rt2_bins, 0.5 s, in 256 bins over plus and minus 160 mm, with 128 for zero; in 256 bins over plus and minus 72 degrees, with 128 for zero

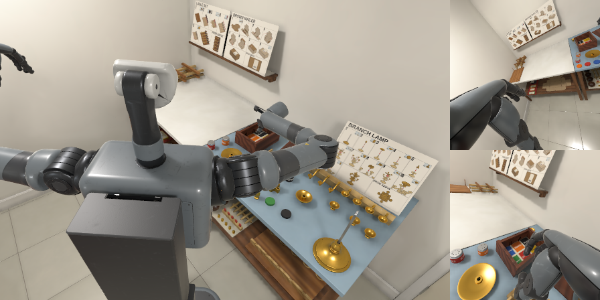R 696 -336 235, 9 34 -94, 96 -28 -1, 20, tips 17 21 108, 26 71 109, 6 44 75, -13 40 66. L 398 551 585, 1 0 -100, -98 20 -1, 96, tips 17 13 122, 29 -106 123, 6 -107 125, -18 -107 121. Base. Camera -385 -168 966, 77 0 -63, 4 -100 5

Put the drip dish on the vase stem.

0 128 127 128 128 128 128 204 128 128 128 128 128 128 128 128 128 128 128 128 129 128 128 128 128 128 0 128 128 128 128 128 128 128 128 128 128 128 128 128 128 142
